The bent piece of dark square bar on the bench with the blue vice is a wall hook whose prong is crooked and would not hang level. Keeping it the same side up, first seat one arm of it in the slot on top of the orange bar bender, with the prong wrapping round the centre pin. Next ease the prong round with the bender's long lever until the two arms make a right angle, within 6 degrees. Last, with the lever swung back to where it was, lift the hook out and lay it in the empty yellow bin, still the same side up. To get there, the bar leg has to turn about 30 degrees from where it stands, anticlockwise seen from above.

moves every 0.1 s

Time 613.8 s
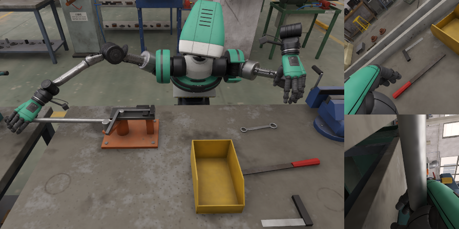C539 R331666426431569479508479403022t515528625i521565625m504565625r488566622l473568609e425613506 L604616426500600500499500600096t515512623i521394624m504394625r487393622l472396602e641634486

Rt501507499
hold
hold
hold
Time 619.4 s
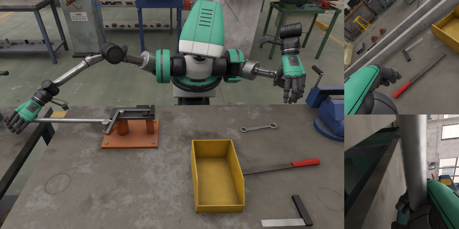C539 R331666425430568478510478403020t515530624i521565625m504565625r488566622l473568609e425613507 L604616426500600500499500600096t515512623i521394624m504394625r487393622l472396602e641634486

R504502488
R504502489t501506500
Rt501505500
hold
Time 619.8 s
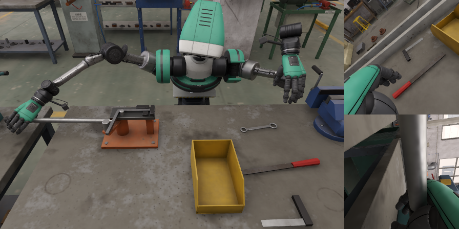C539 R331666425430568478510478403021t515529624i521565625m504565625r488566622l473568609e425613507 L604616426500600500499500600096t515512623i521394624m504394625r487393622l472396602e641634486

hold
hold
hold
R504502488
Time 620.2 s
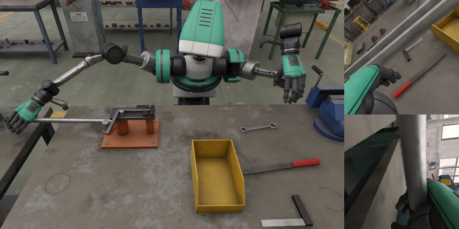C539 R331666425431568478510478403021t515529624i521565625m504565625r488566622l473568609e425613507 L604616426500600500499500600096t515512623i521394624m504394625r487393622l472396602e641634486

hold
hold
hold
hold
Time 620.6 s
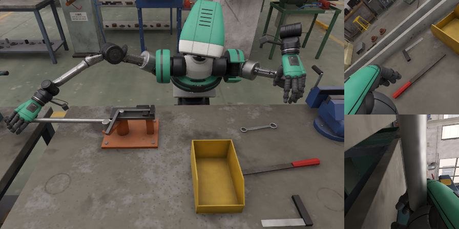C539 R331666425430568478510478403021t515529624i521565625m504565625r488566622l473568609e425613507 L604616426500600500499500600096t515512623i521394624m504394625r487393622l472396602e641634486

Rt501507500
hold
R504502487
Rt501508499
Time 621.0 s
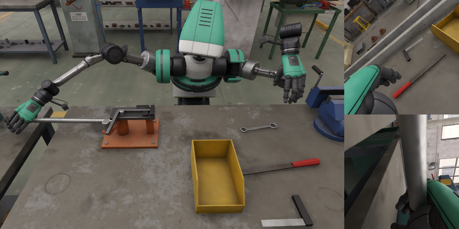C539 R331666425430568477510478403023t515527625i521565625m504565625r488566622l473568609e425613507 L604616426500600500499500600096t515512623i521394624m504394625r487393622l472396602e641634486

R505502487
hold
Rt501509498
hold
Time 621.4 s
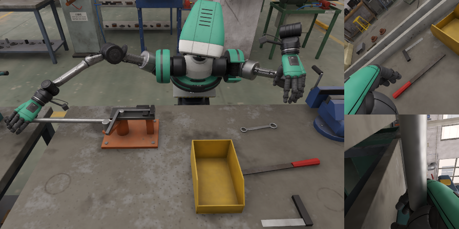C539 R331665425430568477510477403021t515528625i521565625m504565625r488566622l473568609e424613507 L604616426500600500499500600096t515512623i521394624m504394625r487393622l472396602e641634486

hold
hold
hold
Rt501507500
